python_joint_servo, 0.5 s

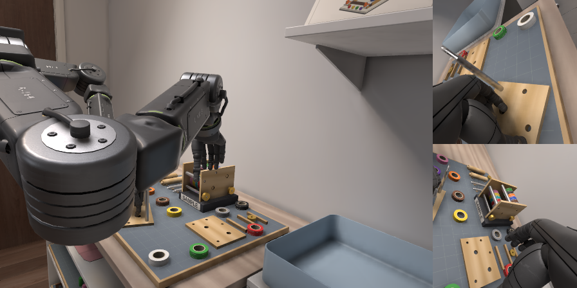R joints 1 72 6 127 80 -69 -3, 421 -300 215, 0 0 -100, 80 60 0, 81, tips 13 -10 103, 18 89 104, 3 90 105, -11 90 102, -24 88 86. L joints 92 14 -131 115 26 -35 78, 368 -51 37, -1 2 -100, -46 89 3, 26, tips 15 -12 105, 12 -65 105, 5 -37 63, -9 -34 55, -18 -33 50. Torso joints 729. Base. Camera 19 -768 401, 67 71 -20, 73 -68 6
right.servo_j([0.021, 1.248, 0.101, 2.211, 1.403, -1.213, -0.045])
right.gripper.move(0.081)
right.move_thumb(0.013, -0.010, 0.103)
right.move_index(0.018, 0.089, 0.104)
right.move_middle(0.003, 0.090, 0.105)
right.move_ring(-0.011, 0.090, 0.102)
right.move_little(-0.024, 0.088, 0.086)
left.servo_j([1.602, 0.245, -2.287, 2.009, 0.461, -0.603, 1.365])
left.gripper.move(0.026)
left.move_thumb(0.015, -0.012, 0.105)
left.move_index(0.012, -0.065, 0.105)
left.move_middle(0.005, -0.037, 0.063)
left.move_ring(-0.009, -0.034, 0.055)
left.move_little(-0.018, -0.033, 0.050)
torso.move(0.729)
base.move(0.000, 0.000, 0.000)

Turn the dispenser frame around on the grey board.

right.servo_j([0.028, 1.251, 0.098, 2.213, 1.405, -1.215, -0.041])
left.servo_j([1.741, 0.151, -2.467, 1.907, 0.426, -0.149, 1.176])
left.gripper.move(0.001)
left.move_thumb(0.016, -0.048, 0.092)
left.move_index(0.018, -0.031, 0.092)
left.move_middle(0.005, -0.036, 0.060)
left.move_ring(-0.009, -0.034, 0.052)
left.move_little(-0.018, -0.033, 0.049)
torso.move(0.728)
